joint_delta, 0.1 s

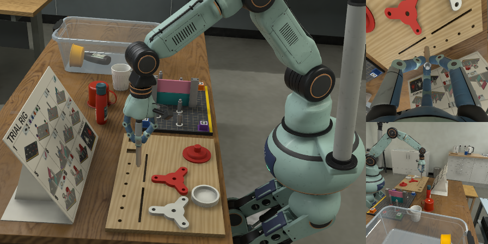R joints -22 26 89 -4 55 -6, 482 205 162, 0 1 -100, 87 50 1, 10, tips 0 -12 146, 12 7 146, -12 7 146. Torso joints 204. Base. Camera 416 1236 862, -5 -85 -52, -100 0 8

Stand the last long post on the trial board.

R551456557507488447490t500513493i485491491m516492491 B500500500
